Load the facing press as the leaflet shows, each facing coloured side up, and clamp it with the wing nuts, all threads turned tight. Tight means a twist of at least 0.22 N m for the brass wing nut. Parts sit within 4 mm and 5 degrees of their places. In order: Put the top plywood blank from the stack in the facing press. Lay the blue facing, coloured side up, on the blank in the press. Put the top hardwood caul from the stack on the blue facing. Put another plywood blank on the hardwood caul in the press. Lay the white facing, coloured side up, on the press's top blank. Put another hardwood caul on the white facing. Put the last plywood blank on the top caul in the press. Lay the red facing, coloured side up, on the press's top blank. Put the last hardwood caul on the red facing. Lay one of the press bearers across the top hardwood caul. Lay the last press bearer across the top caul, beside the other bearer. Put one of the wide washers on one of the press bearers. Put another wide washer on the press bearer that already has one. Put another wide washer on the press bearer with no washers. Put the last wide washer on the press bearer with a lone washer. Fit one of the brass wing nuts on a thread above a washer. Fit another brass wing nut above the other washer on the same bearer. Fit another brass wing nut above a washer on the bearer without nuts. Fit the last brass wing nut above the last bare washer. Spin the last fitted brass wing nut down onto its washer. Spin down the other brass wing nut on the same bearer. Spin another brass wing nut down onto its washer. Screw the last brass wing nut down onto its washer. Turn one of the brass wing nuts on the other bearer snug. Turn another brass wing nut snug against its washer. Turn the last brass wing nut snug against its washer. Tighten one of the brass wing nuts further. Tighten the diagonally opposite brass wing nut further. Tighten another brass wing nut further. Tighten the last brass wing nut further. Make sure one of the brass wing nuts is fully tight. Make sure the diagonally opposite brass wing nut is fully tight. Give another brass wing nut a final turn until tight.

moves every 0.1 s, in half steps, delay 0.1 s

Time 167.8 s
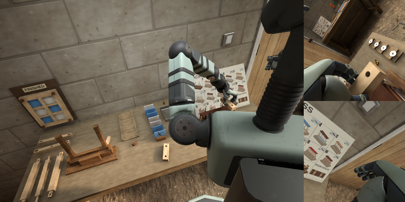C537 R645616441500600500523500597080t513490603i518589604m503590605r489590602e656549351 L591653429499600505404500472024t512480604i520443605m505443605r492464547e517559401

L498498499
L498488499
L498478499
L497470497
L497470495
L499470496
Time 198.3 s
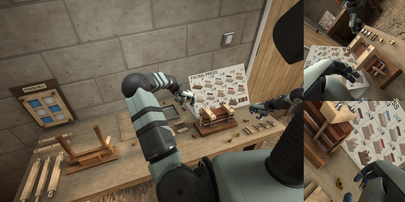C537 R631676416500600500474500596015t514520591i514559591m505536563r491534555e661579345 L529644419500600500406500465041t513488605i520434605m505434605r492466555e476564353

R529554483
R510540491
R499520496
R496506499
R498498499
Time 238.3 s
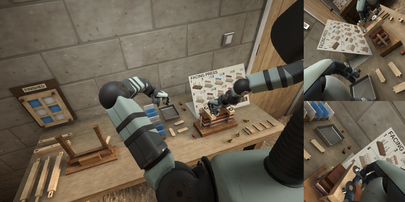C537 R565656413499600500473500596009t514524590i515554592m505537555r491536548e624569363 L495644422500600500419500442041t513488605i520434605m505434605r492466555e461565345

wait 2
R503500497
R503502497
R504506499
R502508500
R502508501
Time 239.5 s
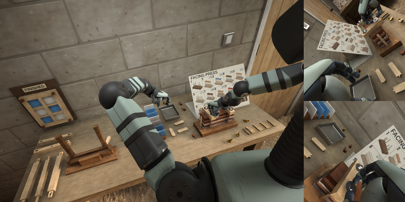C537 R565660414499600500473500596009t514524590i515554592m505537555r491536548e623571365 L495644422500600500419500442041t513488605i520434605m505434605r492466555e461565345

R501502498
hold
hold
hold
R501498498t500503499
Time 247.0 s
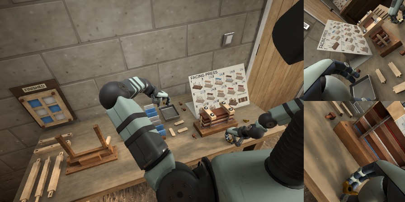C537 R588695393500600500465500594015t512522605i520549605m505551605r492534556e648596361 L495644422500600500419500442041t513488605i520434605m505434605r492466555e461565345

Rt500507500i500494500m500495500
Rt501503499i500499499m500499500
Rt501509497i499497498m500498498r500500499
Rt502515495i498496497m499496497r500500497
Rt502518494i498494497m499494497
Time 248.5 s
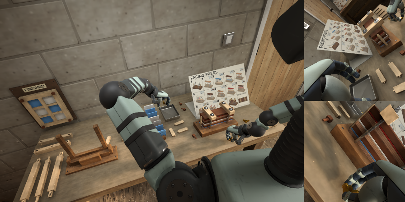C537 R588690393500600500465500594007t512527604i520546605m505548605r492534549e648592360 L495644422500600500419500442041t513488605i520434605m505434605r492466555e461565345

R502404508501492498500e516442472
R504400516500484498500
R503390528500474498500i498492497r500501499
R502392541500466500500
R501406553500464500500
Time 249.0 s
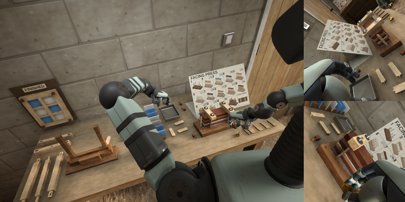C537 R588664397500600500455500589007t512527604i520546605m505548605r492535548e653576351 L495644422500600500419500442041t513488605i520434605m505434605r492466555e461565345

R502426567500464500500
R501448582500464500500
R500468595498464500500
R499482607498466500500
R500496603500472500500
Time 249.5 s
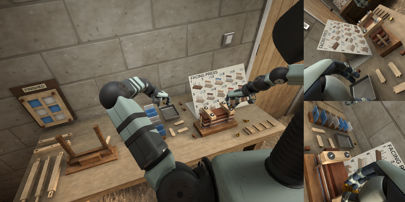C537 R589646417500600500428500569007t511527604i521545605m505547605r492536547e650571351 L495644422500600500419500442041t513488605i520434605m505434605r492466555e461565345

R502512586500480500500
R502524559500490500500t504514496m500493496
R503530528502496501500
R501526506
hold
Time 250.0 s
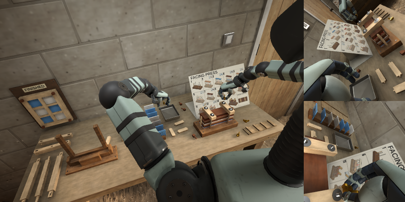C537 R588650437500600500417500556007t512526604i521545605m505547605r492536547e637577363 L495644422500600500419500442041t513488605i520434605m505434605r492466555e461565345

hold
hold
hold
R503500497
R505502497
R505506497
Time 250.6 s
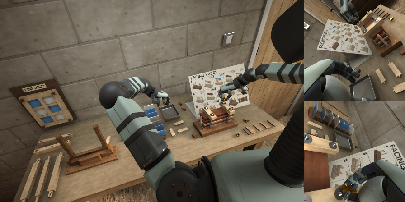C537 R589652437499600500417499556007t513526604i521545605m506547605r492536547e637578363 L495644422500600500419500442041t513488605i520434605m505434605r492466555e461565345

R501510498
R500508500
R498506500
R500506500
R501506498
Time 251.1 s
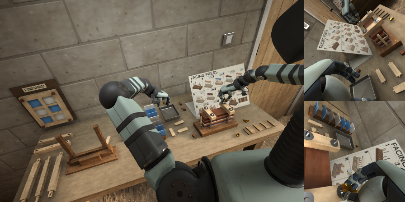C537 R589654437500600500417499556007t513526604i521545605m506547605r492536547e637580363 L495644422500600500419500442041t513488605i520434605m505434605r492466555e461565345

R501504496
hold
hold
hold
R501502498
R501506498500508500500e501514504
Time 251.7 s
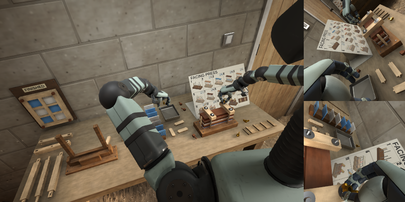C537 R589655437500600501417499556007t513526604i521545605m506547605r492536547e637580364 L495644422500600500419500442041t513488605i520434605m505434605r492466555e461565345

R501504498500544500500
R501500498500582500500
R503500497500602500500
R503500497500608500500
R504500499500608500500e436494526
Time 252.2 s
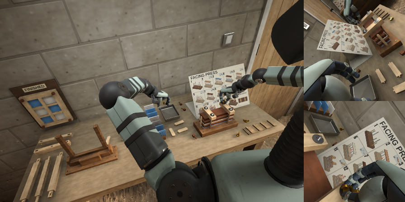C537 R589656438499600500455500589007t512527604i521545605m506548605r492536547e638579363 L495644422500600500419500442041t513488605i520434605m505434605r492466555e461565345

R504500499500608498500
R504500499500606500500t503511497m499493497
R503500497502600500500t503509498i498494498m499494498
R503500495500566500500t503510497
R503500495500526500500m500495498
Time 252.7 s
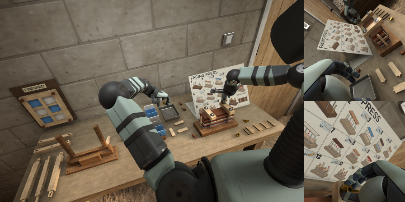C537 R589656438500600501547499588007t512526605i520545605m505548605r492536547e615579369 L495644422500600500419500442041t513488605i520434605m505434605r492466555e461565345

Rt504512497i498494497m500494497
Rt504511497
Rt503509498i498495498m499495498
Rt500503499i499498499m500499499
R503498497t499500500i500500501m500501500
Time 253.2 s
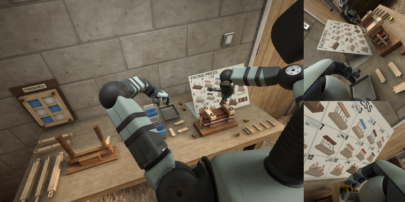C537 R589656438500600501557499582008t512526605i520545605m505548605r492536547e611580370 L495644422500600500419500442041t513488605i520434605m505434605r492466555e461565345

Rt500499500i501500500
R503496497t500499500i500500499m500501500
R503482497t500499500i500501499m500501500
R505468495500498500500t500497500i500503500m500503500e496478493
R518464489500492500500t500493499i500508500m500507500r500499502
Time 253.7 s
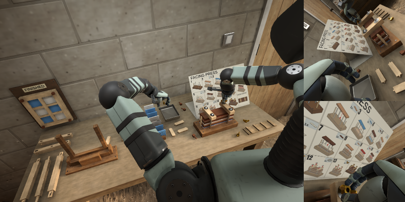C537 R590654438500600500556499583012t511524605i521548605m505550605r492536547e611579370 L495644422500600500419500442041t513488605i520434605m505434605r492466555e461565345

R533472484500480500500t501493500i499512500m500509500r500499504
R554486475500460500500t501496500i499509500r500500505
R568502465500444500500t501500500r500499505
R571512460500430500500r500499504
R566518459500422500500r500499503
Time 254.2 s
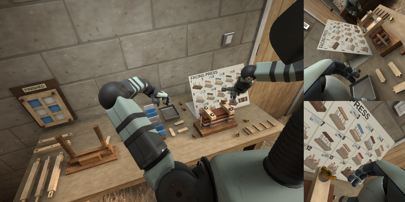C537 R601651432501600500526500596028t512518605i520559605m505559605r492534553e630572363 L495644422500600500419500442041t513488605i520434605m505434605r492466555e461565345

R562520458500418500500t500501500
R558522459498416500500r500500501
R556526458500416500500
R553534454500420500500
R537544450500430498500e540540470
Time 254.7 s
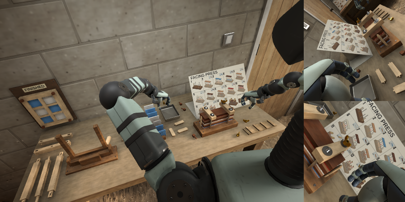C537 R617657421500600500454500589027t513519604i520559605m505559605r492534555e660578346 L495644422500600500419500442041t513488605i520434605m505434605r492466555e461565345

R518550448500444498500e523534486
R495556452500464500500
R471556456500482500500
R446560457
R429564460
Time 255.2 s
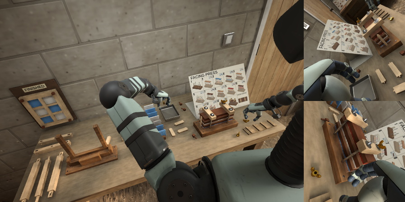C537 R617671409500600500425500566027t513519604i520559605m505559605r492534555e667586341 L496644422500600500419500442041t513488605i520434605m505434605r492466555e461565345

R430562467
R445552476
R468542487
R488536495
R500522498
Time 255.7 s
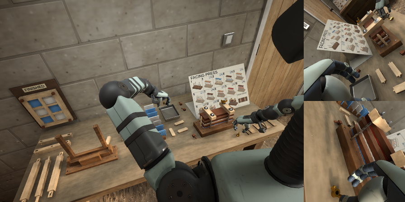C537 R604686403500600500425501567027t513519604i520559605m505559605r492534555e662591348 L495644422500600500419500442041t513488605i520434605m505434605r492466555e461565345

hold
hold
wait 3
R498498499
hold
hold
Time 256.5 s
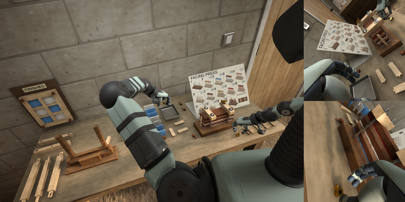C537 R604688403500600500425500567027t513519604i520559605m505559605r492534555e661593349 L495644422500600500419500442041t513488605i520434605m505434605r492466555e461565345

hold
R501508498500502500500
R502518500
R502528500500502500500
R500530500
R500524498
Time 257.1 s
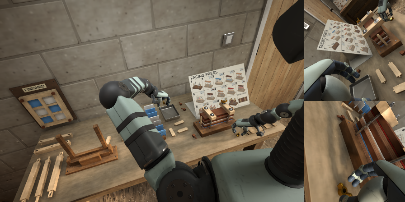C537 R604692403500600499426501567027t513519604i520559605m505559605r492534555e660595351 L495644422500600500419500442041t513488605i520434605m505434605r492466555e461565345

R500516498
R500508498
hold
R501502498500502500500
hold
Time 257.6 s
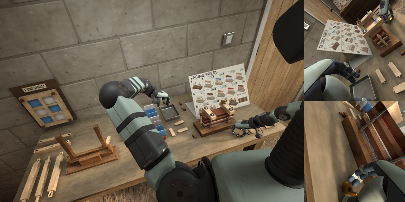C537 R604695403500600500426500568027t512519604i520559605m505559605r492534555e659597352 L495644422500600500419500442041t513488605i520434605m505434605r492466555e461565345

hold
Rt500502500i500498500m500499500
Rt500505500i500495500m500495500
hold
Rt500506500i500494500m500495500
Rt500506500i500495500m500495500
Rt500506500i500494500m500495500
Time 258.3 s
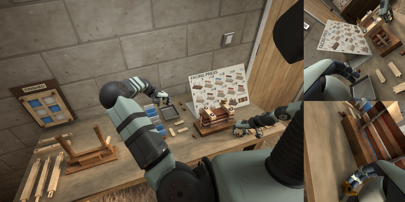C537 R604695403500600500427501568021t513521605i520554605m505554605r492534555e659597352 L495644422500600500419500442041t513488605i520434605m505434605r492466555e461565345

Rt500507499i500494500m500495500
Rt500508499i500494500m500495500
Rt500508499i500494500m500495500
Rt500502499i500499499m500495500
Rt500507498i499497498m500499499
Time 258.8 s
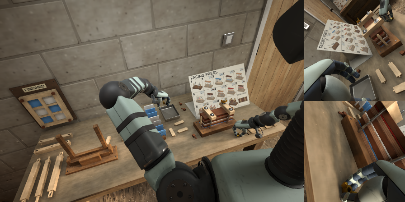C537 R604695403500600500427500568010t512524605i520547606m506547606r492534555e659597352 L495644422500600500419500442041t513488605i520434605m505434605r492466555e461565345

Rt501513496i499495497m499497497r500500498
Rt502518494i498492497m499495496
Rr500500497
Rt502516495
Ri498492497r500500498
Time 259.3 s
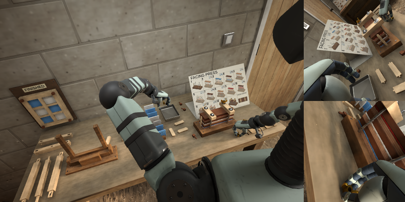C537 R604695403500600500427500568007t512526604i520546605m505547605r492534553e659597352 L495644422500600500419500442041t513488605i520434605m505434605r492466555e461565345

Rr500500498
hold
Rr500500498
R501500498
R501484498r500501498
R504464499e511488487
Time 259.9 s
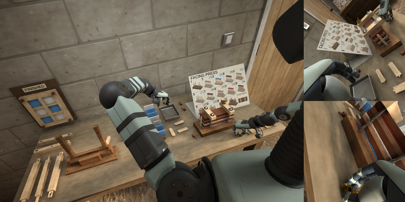C537 R604695403500600500427500568007t512526604i520546605m505547605r492534549e659597352 L495644422500600500419500442041t513488605i520434605m505434605r492466555e461565345

R513434503t503511497i498494498m500496498r500501498
R526412504502498500500
R532392507502494500500r500501499
R531384509500492500500
R519380510498490500500
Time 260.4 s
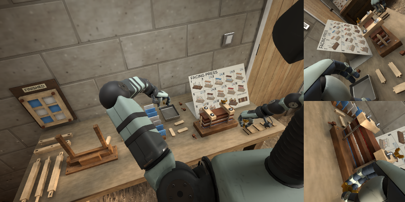C537 R610674405500600501425499566008t512526604i520547606m505547605r492536547e665588344 L496644422500600500419500442041t513488605i520434605m505434605r492466555e461565345

R500384508500488498500t502513496i498491497m500495498
R479404515500488498500t502514496m500494498
R459428526500490498500t502513497m500495498
R441452545500490500500t502511497i499493497m500496498
R429472556500492500500e435486565
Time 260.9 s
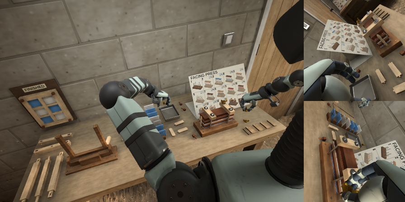C537 R605649411501600500419500559008t512526605i520546606m505547605r492536547e663576341 L496644422500600500419500442041t513488605i520434605m505434605r492466555e461565345

R437492552
R452506540500498500500
R476520520
R493528504
R501520498
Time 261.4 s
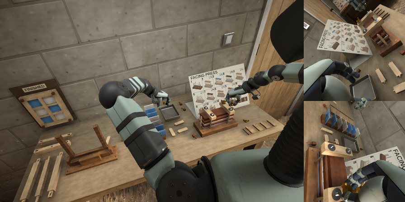C537 R593650421501600500417501556008t512526605i521546606m505547605r492536547e650574353 L495644422500600500419500442041t513488605i520434605m505434605r492466555e461565345

hold
hold
hold
R501500498
R503502495
R503506497
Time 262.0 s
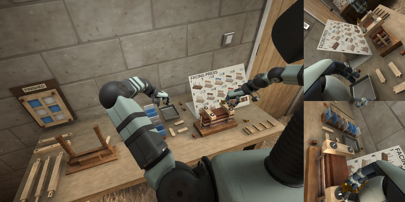C537 R593652421501600500417500556008t512526605i521546606m505547605r492536547e650576354 L495644422500600500419500442041t513488605i520434605m505434605r492466555e461565345

R501510498
R500510500
R498506500
R498506500
R500506498
